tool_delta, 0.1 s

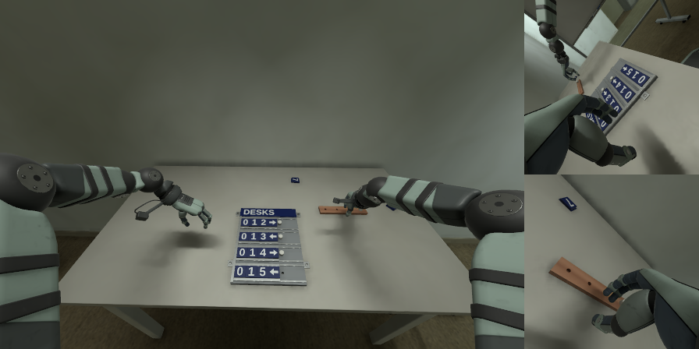R 339 568 488, -1 100 0, 33 0 95, 29, tips 12 18 105, 20 60 105, 5 60 106, -9 33 55. L -215 505 374, 0 100 0, -100 0 2, 48, tips 13 -9 105, 20 -69 106, 5 -69 105, -8 -34 55. Base. Camera 642, 0 62 78, 100 0 0

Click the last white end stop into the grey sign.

R459547507499500501501t500500500i500501500m500500500r500501499 L500500501500500500501t500500500i500499500m500500500r500500500 B500500500
